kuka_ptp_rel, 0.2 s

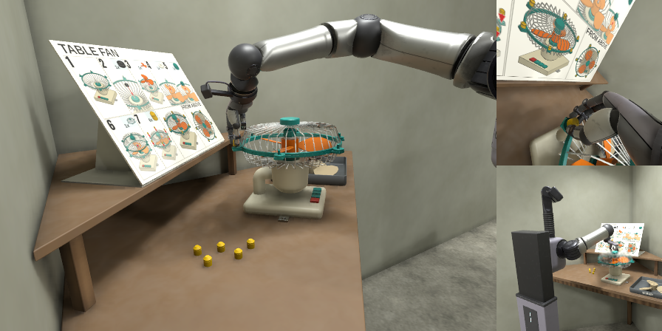R joints 113 27 61 77 -101 -88 107, 607 -164 951, 0 0 -100, 50 -87 -1, 9, tips 11 27 104, 20 48 105, 4 50 105, -8 36 46. Torso joints 714. Base. Camera 349 541 1096, 30 -92 -27, -95 -30 -4

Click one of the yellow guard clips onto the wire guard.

PTP_REL {A1 0.97, A2 0.03, A3 0.23, A4 -0.22, A5 0.59, A6 -0.67, A7 -0.80}
GRIP(13.9)
SET_thumb({thumb_x 0.3, thumb_y -2.6, thumb_z 0.3})
SET_index({index_x 0.4, index_y 3.7, index_z 0.0})
SET_middle({middle_x 0.0, middle_y 3.4, middle_z 0.0})
